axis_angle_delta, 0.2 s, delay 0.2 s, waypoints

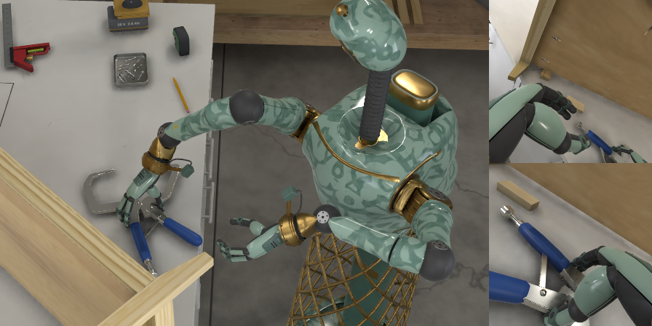R 441 -304 17, 5 20 -98, 97 -26 0, 71, tips 13 -2 104, 18 83 105, 3 81 105. L 427 -41 182, 14 -95 -29, -90 -25 36, 36, tips 12 -15 105, 18 -64 105, 4 -64 105. Camera 1119 679 1450, -49 -48 -73, -72 70 2

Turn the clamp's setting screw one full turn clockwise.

right position: 0.1 0.0 0.1; rotation: -0.26 -0.73 -0.63 0.1; gripper: 5.3; thumb: 0.2 3.8 -0.4; index: 0.0 -2.6 0.0; middle: 0.0 -1.3 -0.1
left position: 0.0 0.0 0.0; gripper: 3.8; thumb: 0.0 0.0 0.0; index: 0.0 0.1 0.0; middle: 0.0 0.0 0.0
